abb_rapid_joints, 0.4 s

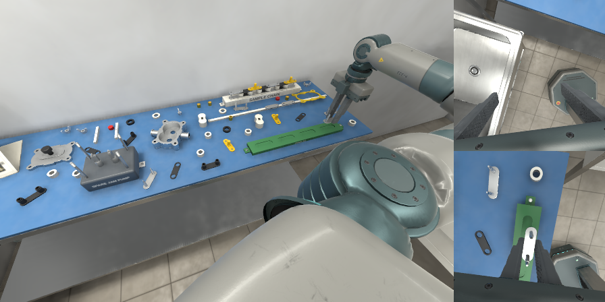R joints 98 116 -94 99 -92 93 -81, 225 -767 80, 0 1 -100, -90 44 0, 22. L joints -11 118 23 110 120 -89 29, 450 473 307, 0 0 -100, 0 -100 0, 128. Torso joints 712. Base. Head -44 49. Camera 107 -55 554, 46 -45 -76, -70 -72 0
T_ROB_R: MoveAbsJ [97.6,116.3,-94.3,99.1,-92.5,93.0,-81.3], vmax, fine, tool0;
T_ROB_R: g_MoveTo 22.0;
T_ROB_L: MoveAbsJ [-10.7,118.4,22.7,110.2,119.7,-89.4,28.5], vmax, fine, tool0;
T_ROB_L: g_MoveTo 128.0;
Set_torso [712.4];
Set_base [0.0,0.0,0.0];
Set_head [-44.3,49.4];

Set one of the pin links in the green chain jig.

T_ROB_R: MoveAbsJ [98.1,116.1,-100.2,96.0,-94.0,87.3,-83.8], vmax, fine, tool0;
T_ROB_R: g_MoveTo 0.0;
Set_base [0.1,-0.2,0.0];
Set_head [-44.1,49.4];
